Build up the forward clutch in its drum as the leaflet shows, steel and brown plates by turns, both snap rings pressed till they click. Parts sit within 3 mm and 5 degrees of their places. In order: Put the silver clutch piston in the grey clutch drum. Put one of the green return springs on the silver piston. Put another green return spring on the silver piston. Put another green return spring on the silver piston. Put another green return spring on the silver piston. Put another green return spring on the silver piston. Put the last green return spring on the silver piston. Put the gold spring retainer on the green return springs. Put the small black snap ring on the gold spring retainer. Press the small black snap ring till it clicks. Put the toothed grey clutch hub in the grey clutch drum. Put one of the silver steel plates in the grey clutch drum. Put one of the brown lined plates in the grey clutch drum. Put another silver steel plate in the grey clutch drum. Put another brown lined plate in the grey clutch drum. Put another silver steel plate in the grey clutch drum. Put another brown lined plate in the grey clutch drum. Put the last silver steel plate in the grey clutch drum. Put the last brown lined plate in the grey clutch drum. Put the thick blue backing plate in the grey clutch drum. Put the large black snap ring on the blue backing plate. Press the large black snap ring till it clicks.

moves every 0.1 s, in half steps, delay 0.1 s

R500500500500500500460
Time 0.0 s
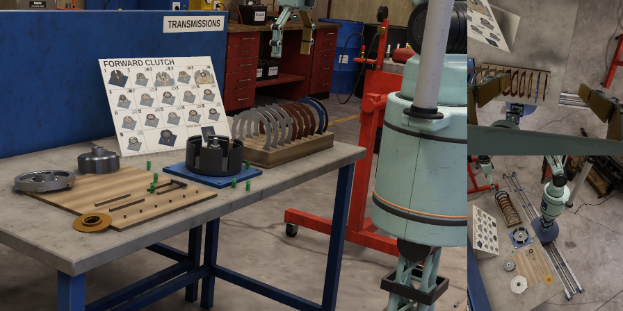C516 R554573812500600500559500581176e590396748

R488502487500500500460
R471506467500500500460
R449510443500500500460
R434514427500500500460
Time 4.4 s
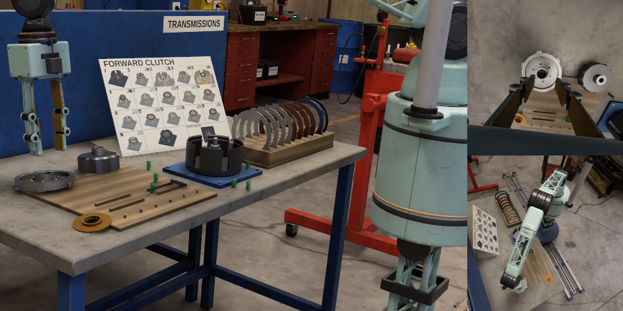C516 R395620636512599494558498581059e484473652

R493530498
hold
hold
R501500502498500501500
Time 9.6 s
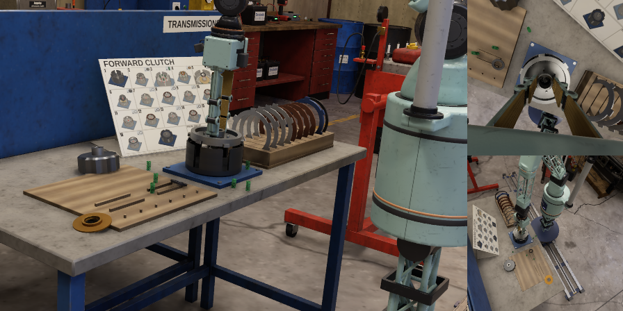C516 R497610692496600501536500593044e528411687

hold
hold
R500502500
R500506500
R500508500
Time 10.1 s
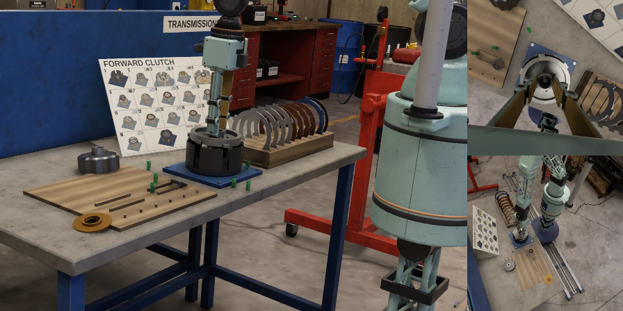C516 R497611692496600501536500593044e527411687

R502508499
R500508500
R500508500
R500504500
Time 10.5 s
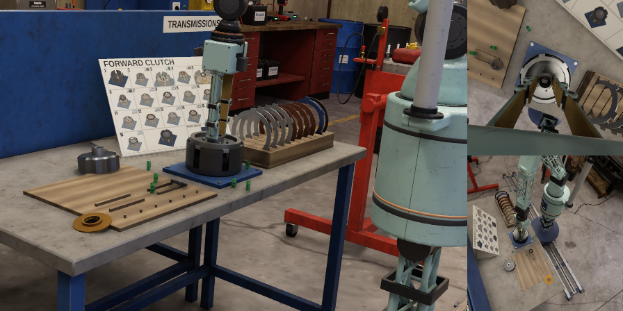C516 R497613692496600501536500593044e525413687

R500502500
R502502499
R502502499
R502502499
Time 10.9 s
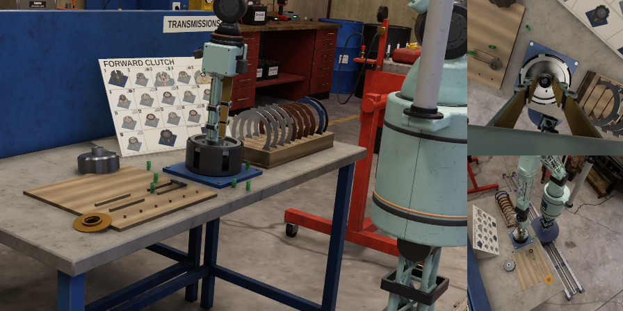C516 R497614692496600501536500593044e524414687

R502504499500500497500
R500506500499500496500
R498510501498498494500
R500510500
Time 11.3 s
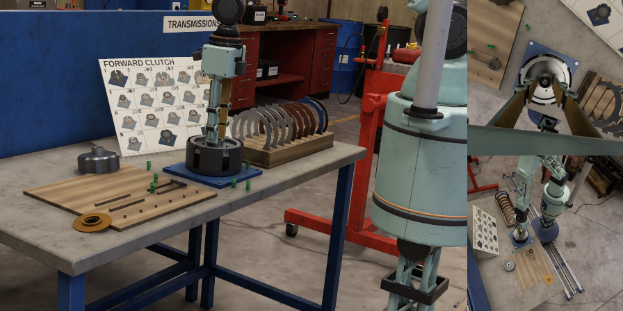C516 R497616692499600500535500594044e522416688

R502510499500500500500
R502508499
R500508500
R500508500
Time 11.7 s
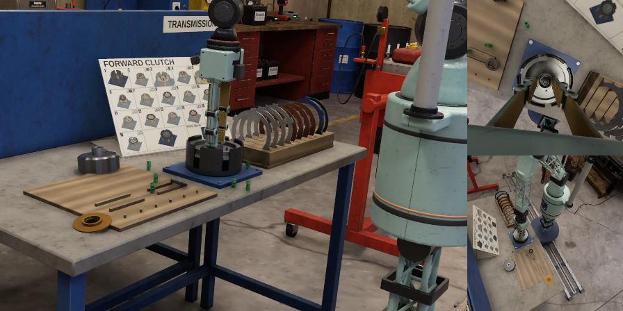C516 R497619692500600500535500594044e520418688

R500508500
R502510499
R502510499
R500508500
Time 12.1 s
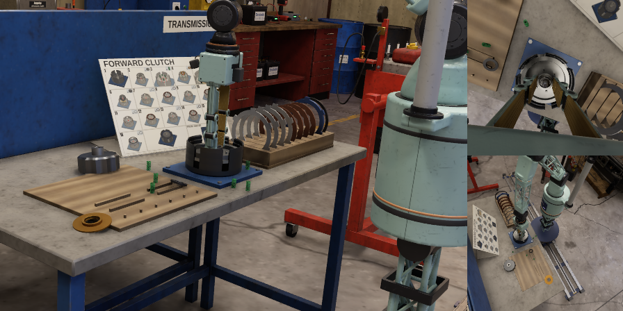C516 R497621692499600500535500594044e518420689

R500508500
R500510500
R500508500
R502508499
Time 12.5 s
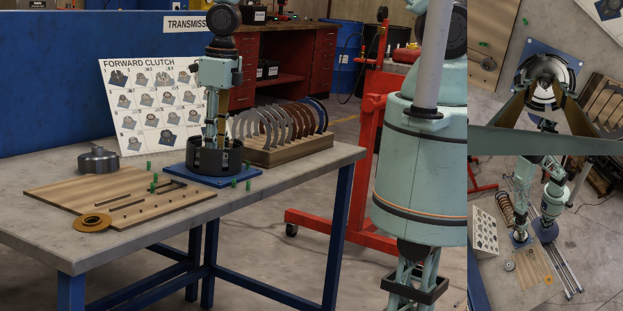C516 R497624692500600500535500594044e516423689

R502508499
R502510499
R500508500
R500496500
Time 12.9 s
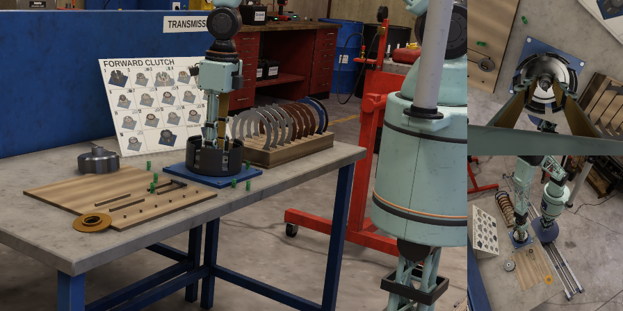C516 R497625692500600500535500594044e514424689

hold
hold
R500498500
hold
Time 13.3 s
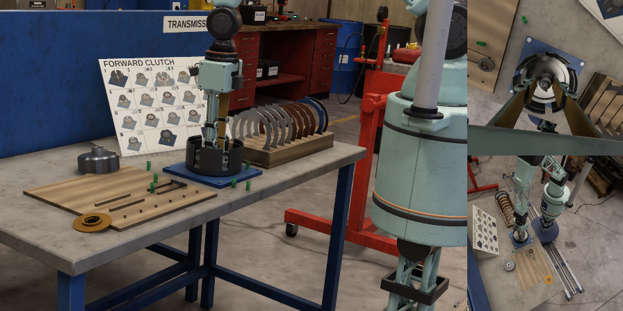C516 R497625692500600500535500594044e515424689

hold
R500492500
R500490500
R500490500
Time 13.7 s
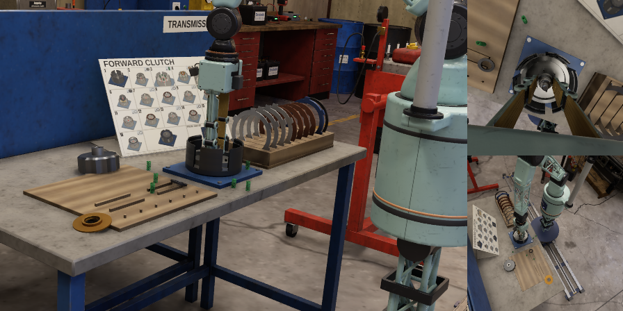C516 R497625692500600500535500594044e515423689

hold
R500496500
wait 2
R500496500
hold
R498498501
R498502501
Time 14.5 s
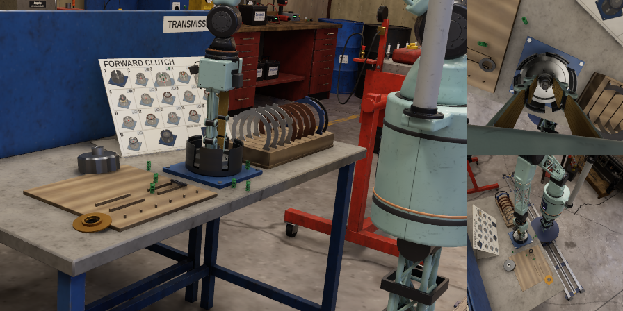C516 R497624692500600500535500594044e515423689

R500506500
R500506500
hold
hold
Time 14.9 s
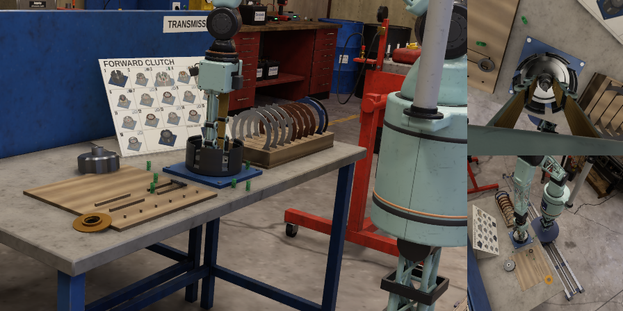C516 R497625692500600500535500594044e514424689

R500496500
hold
hold
R500498500
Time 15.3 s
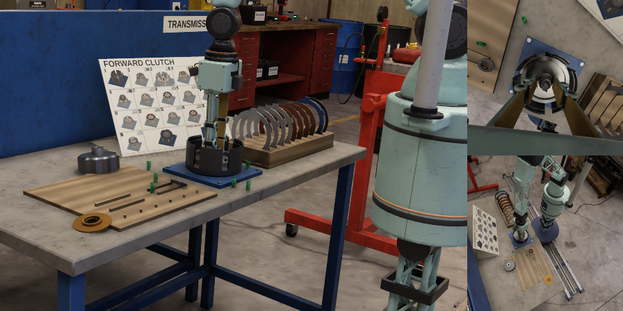C516 R497625692500600500535500594044e515424689

R500500500500500500510
R500500500500500500509
hold
hold
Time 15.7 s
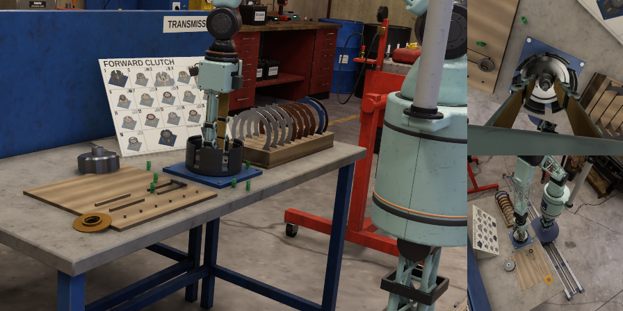C516 R497625692500600500535500594053e515424689

R500490500
R500468500
R492442499500498500471
R470426497500494500500
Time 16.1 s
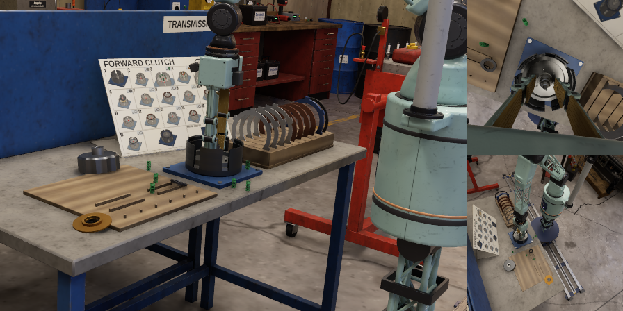C516 R496619692499600500535500594044e519419688

R445430493499492498500
R420456489500490497500
R402486488502488499500
R395508488500488500500
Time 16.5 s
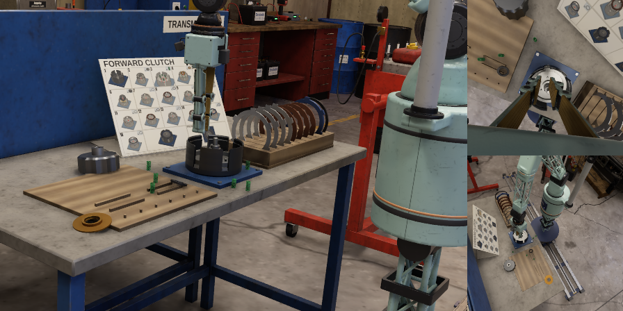C516 R481609690501600501528499596024e523414684

R397522489498488501500
R402536488498488501500
R410550489500488503500
R431560491501490504500
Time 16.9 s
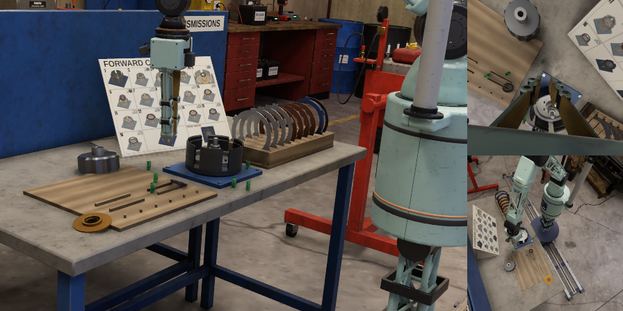C516 R460615688503600500519499598024e512426682

R456562495499492506500
R478552497
R493534500
hold
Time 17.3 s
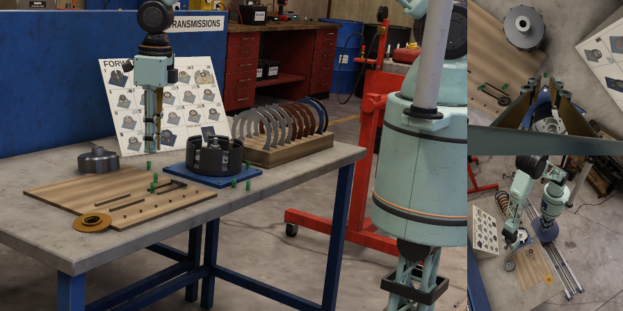C516 R454626687501600500516500599024e505435682

R500506500
hold
hold
hold
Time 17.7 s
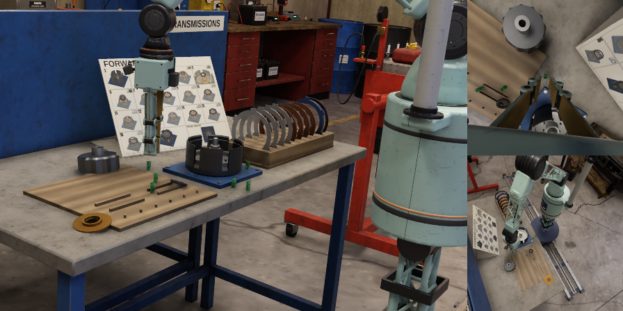C516 R454626687500600500516500599024e504435682

hold
R502520499
R502540499
R500544500
R500530500
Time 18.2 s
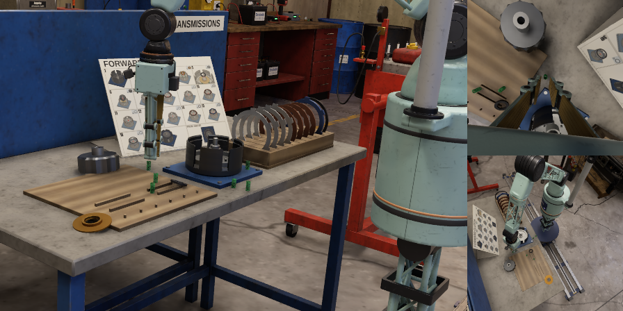C516 R454632687501600500516500599024e501440683

R500514500
R500506500
hold
R500498500500500500476
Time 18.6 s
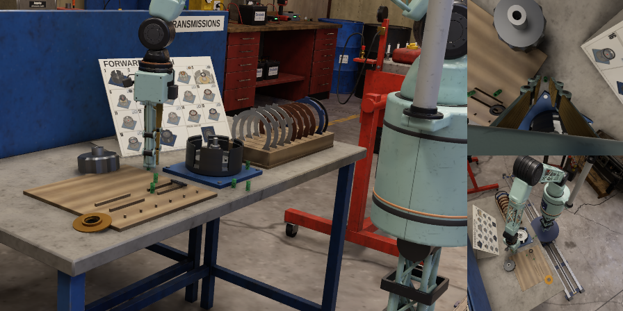C516 R454635687500600500516500599024e500442683

hold
hold
hold
hold
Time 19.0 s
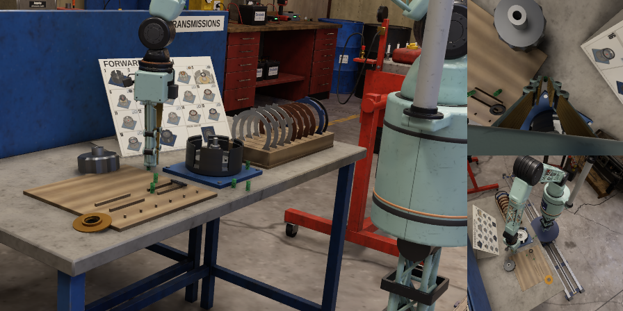C516 R454635687500600500516500599011e500441683

hold
R503496500
R503472500
R508444501
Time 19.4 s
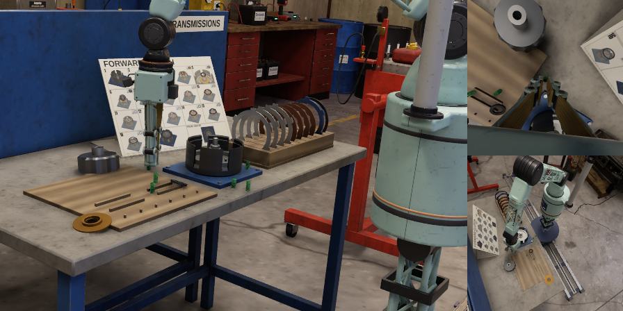C516 R455634687500600500516500599010e501440683

R528418501
R550412503502498499500
R574418506500496497500
R589430507
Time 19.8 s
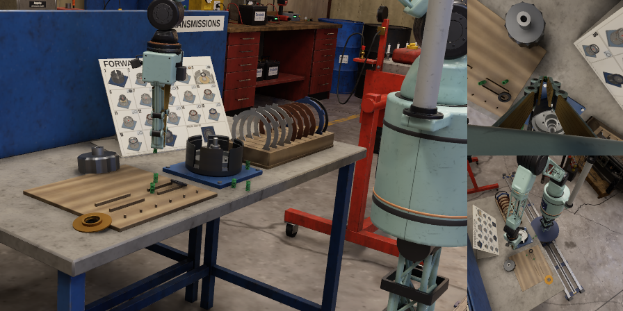C516 R462617688499600500515500599010e514423682

R598444508499498496500
R603450509499496496500
R606462509
R609474510
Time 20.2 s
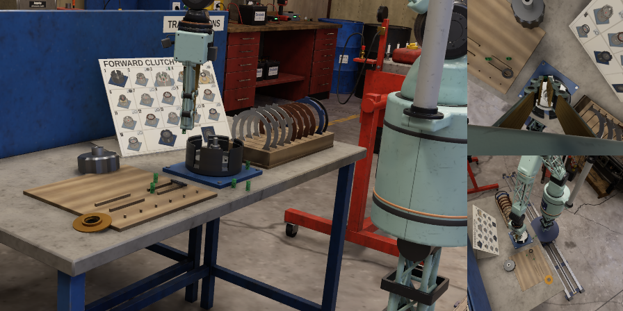C516 R483605689498600500512500599010e529409684

R608500508501498494500
R598530508501496494500
R569564506
R538580504499498496500
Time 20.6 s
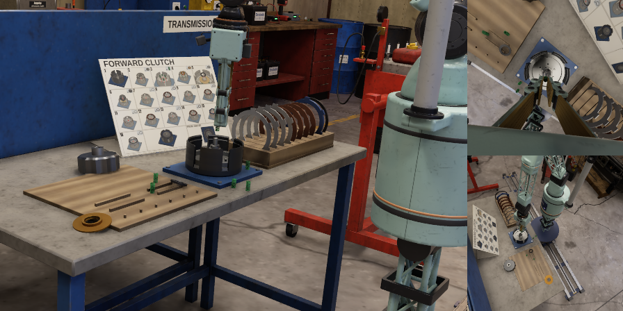C516 R504607691498600500511500599010e530409687

R513570501
R504546499
R502522499
hold
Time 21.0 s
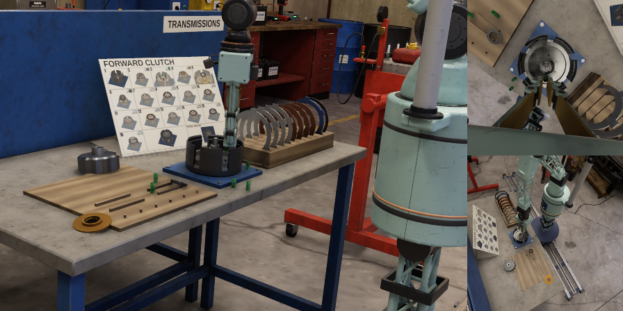C516 R507620691500600500510500599010e520418689

hold
hold
hold
R498506501
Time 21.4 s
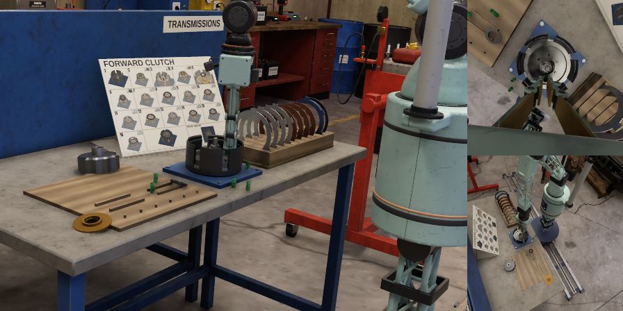C516 R507620691500600500510500599010e520418689

R498512501
R498516501
R500516500
R500516500
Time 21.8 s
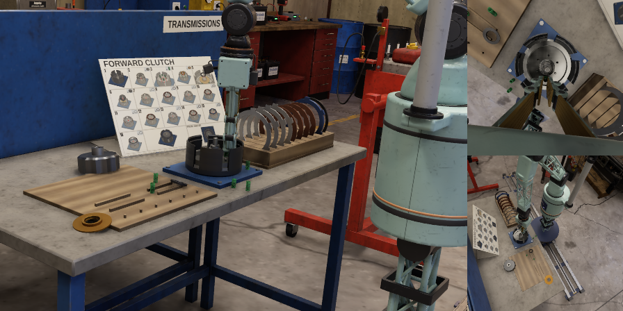C516 R507623691500600500510500599010e517421689

R500516500
R501510502
hold
hold
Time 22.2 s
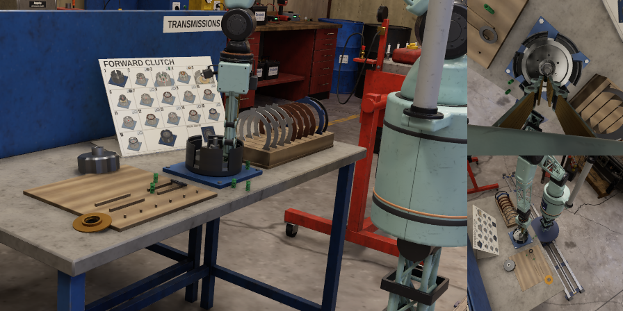C516 R507625691500600500510500599010e516423690

hold
R500502500500500500510
R500502500500500500506
hold
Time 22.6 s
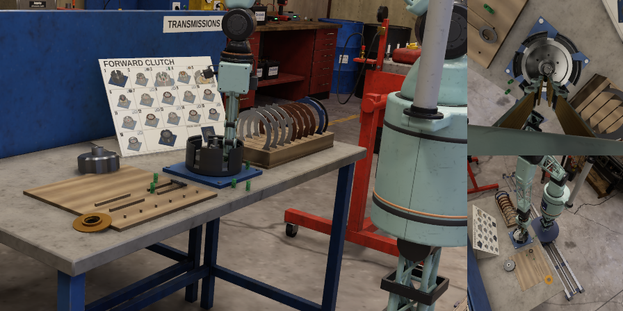C516 R507625691500600500510500599010e516423690

hold
R500484500
R500456500
R491428492500500500507
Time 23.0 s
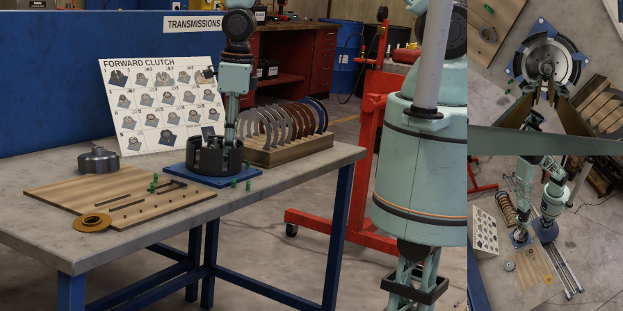C516 R507623691500600500510500599017e519419689

R476412481
R453424463
R430450445
R414482434
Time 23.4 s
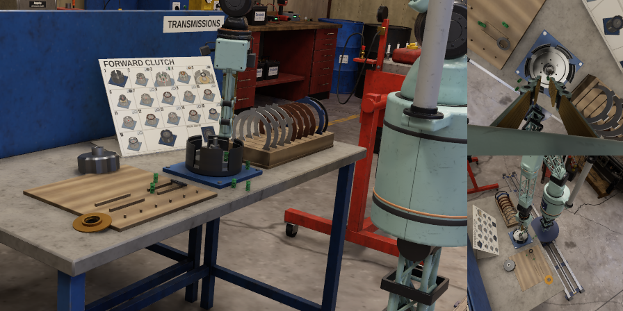C516 R500607686499600500510500599024e530408681

R409504430
R411518429
R412528428
R414534430
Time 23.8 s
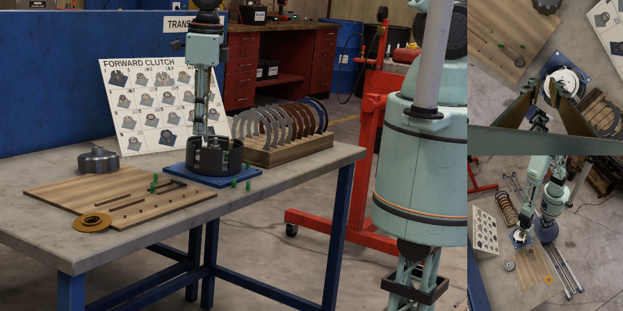C516 R482608672501600501510499599024e522415669

R415536431
R420544435
R429550443
R446550457
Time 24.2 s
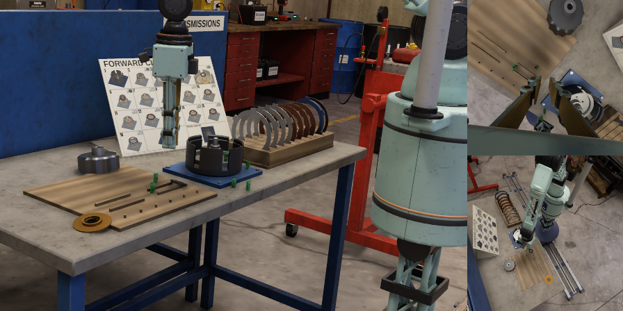C516 R465616658502600501510499599024e512426660

R471544477
R490530490
R498516497
hold
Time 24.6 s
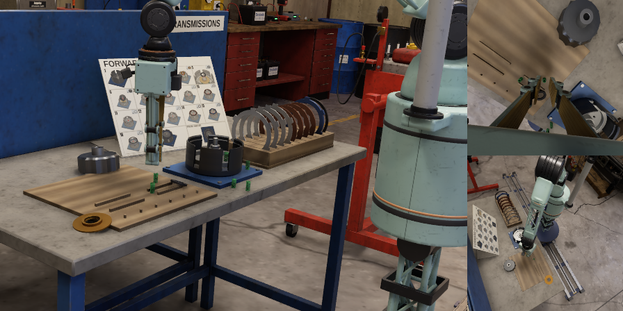C516 R459624653501600501510499599024e507432658

hold
hold
R500520500
R500540500
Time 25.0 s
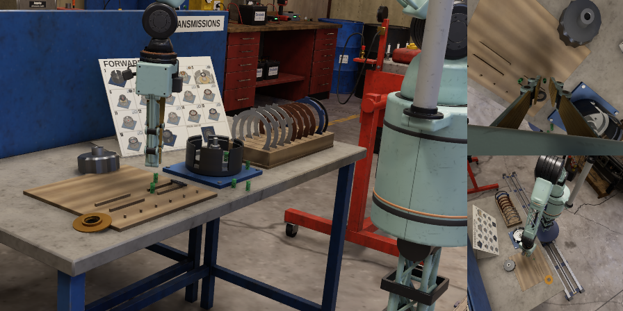C516 R459625653500600500510500599024e506433658

R498544501
R500528500
R500514500
hold
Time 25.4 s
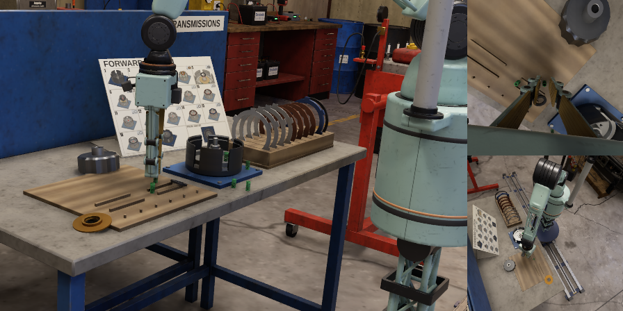C516 R459632654500600500510500599024e503438658

hold
R500498500500500500476
hold
hold
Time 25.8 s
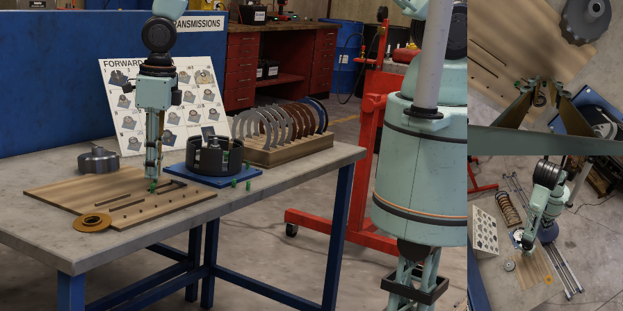C516 R459632654500600500510500599019e503438658

hold
hold
hold
R500496500
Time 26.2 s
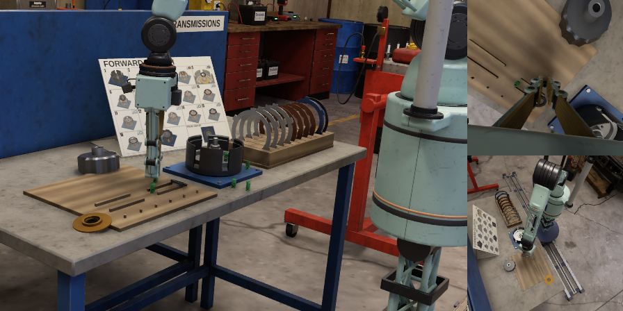C516 R459632654500600500510500599010e503438658

R502474503
R508448511
R525430534
R540430558
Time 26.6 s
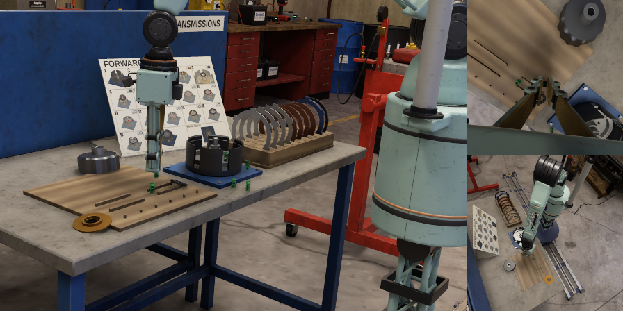C516 R461623656499600500510500600010e508430660

R550436575
R558446582
R561458587
R561466589
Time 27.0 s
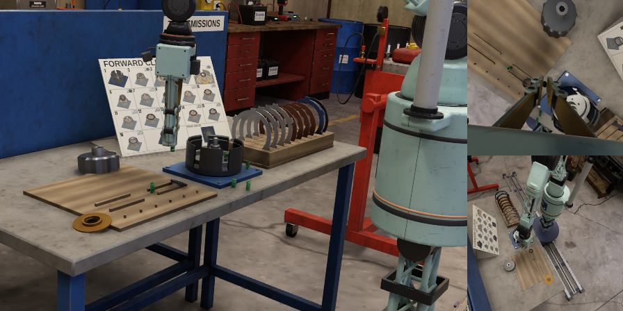C516 R471612671499600499510501599010e519417673

R562480591
R561500589
R546532570
R530558545
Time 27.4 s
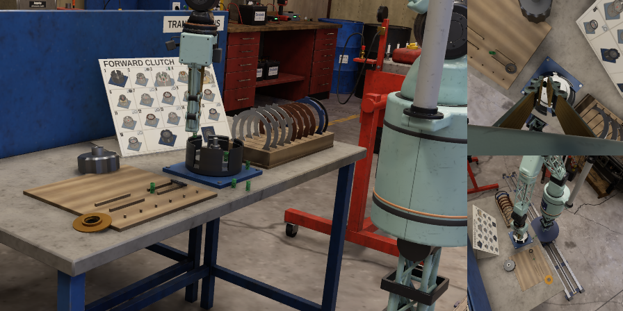C516 R483609689499600499510502599010e523414686

R515562521
R506546505
R500524500
hold
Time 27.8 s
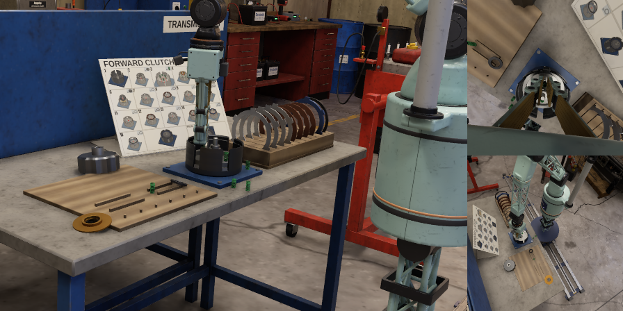C516 R486620693500600500510500599010e517422689

hold
hold
hold
hold
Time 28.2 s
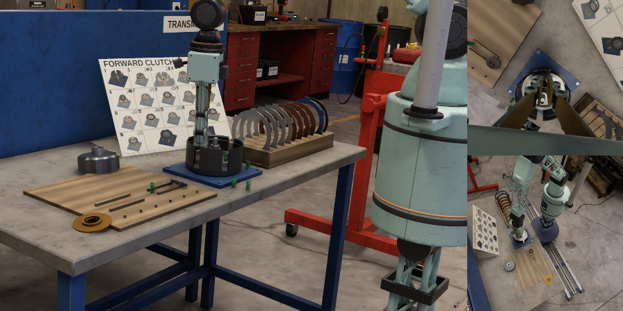C516 R486620693500600500510500599010e517422689

R500506500
R500512500
R500516500
R500516500
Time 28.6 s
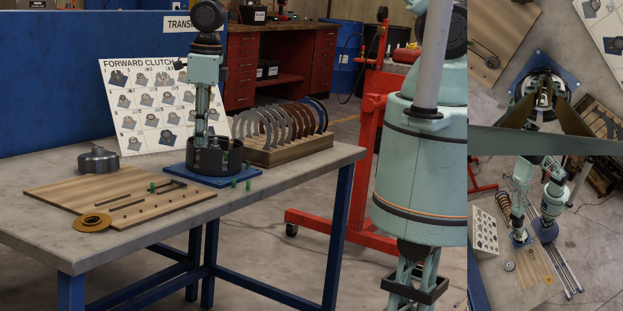C516 R486623693500600500510500599010e515423689

R500518500
R500516500
hold
R500502500
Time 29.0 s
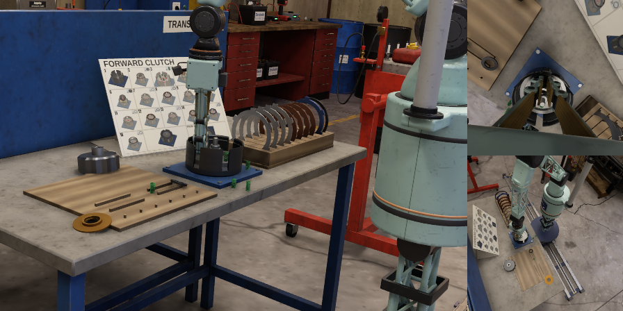C516 R486625693500600500510500599010e513426689

hold
hold
R500500500
hold
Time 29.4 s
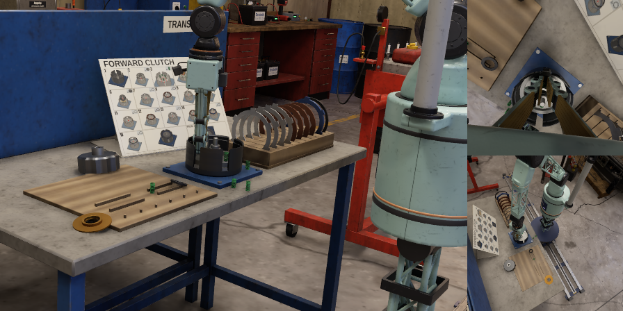C516 R486625693500600500510500599010e513426689

hold
hold
R500500500500500500510
R500500500500500500507
hold
